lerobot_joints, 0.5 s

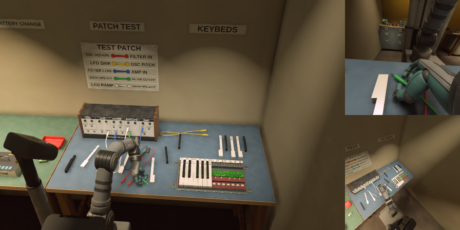R joints 7 26 -4 95 -21 105 -153, 336 -154 -1, -23 -57 -79, -93 38 0, 10, tips 15 23 90, 14 56 91, 5 36 62. Torso joints 378. Base. Camera -794 -384 1244, 81 6 -58, 7 -100 0
{"j1.pos": 7.0, "j2.pos": 25.9, "j3.pos": -4.3, "j4.pos": 95.1, "j5.pos": -20.9, "j6.pos": 105.0, "j7.pos": -152.9, "grip.pos": 13, "thumb_x.pos": 14.6, "thumb_y.pos": 22.8, "thumb_z.pos": 90.3, "index_x.pos": 14.4, "index_y.pos": 55.7, "index_z.pos": 91.1, "middle_x.pos": 5.3, "middle_y.pos": 36.1, "middle_z.pos": 61.8, "t1.pos": 377.7, "forward.pos": 0.0, "left.pos": 0.0, "turn_left.pos": 0.0}

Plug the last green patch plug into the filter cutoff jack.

{"j1.pos": 7.0, "j2.pos": 26.0, "j3.pos": -4.2, "j4.pos": 95.1, "j5.pos": -20.8, "j6.pos": 104.8, "j7.pos": -152.9, "grip.pos": 3, "thumb_x.pos": 14.6, "thumb_y.pos": 27.9, "thumb_z.pos": 90.3, "index_x.pos": 15.6, "index_y.pos": 49.5, "index_z.pos": 91.3, "middle_x.pos": 5.3, "middle_y.pos": 36.2, "middle_z.pos": 61.4, "t1.pos": 377.4, "forward.pos": 0.0, "left.pos": 0.0, "turn_left.pos": 0.0}
